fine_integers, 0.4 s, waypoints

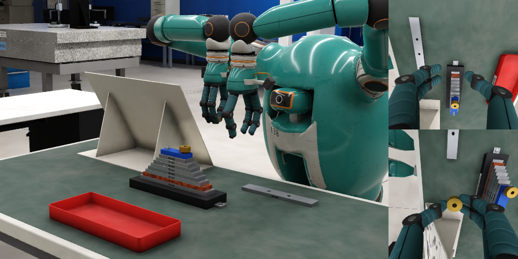R 386 -43 188, 1 0 -100, 95 31 1, 19, tips 0 -18 146, 12 18 146, -12 19 147. L 485 155 199, 1 -1 -100, 98 17 1, 42, tips 0 30 146, 12 -29 147, -12 -29 147. Base. Camera 1454 1155 499, -62 -75 -21, -77 64 1
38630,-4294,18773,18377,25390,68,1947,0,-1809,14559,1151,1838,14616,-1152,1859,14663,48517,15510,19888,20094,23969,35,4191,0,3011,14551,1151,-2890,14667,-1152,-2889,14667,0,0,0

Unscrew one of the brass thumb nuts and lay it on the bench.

32837,-3771,8743,19770,24469,-46,363,0,-978,14249,1151,1349,14521,-1152,1180,14454,51706,4782,19103,20086,23972,43,4189,0,2972,14558,1151,-2849,14645,-1152,-2849,14644,-9,-9,1
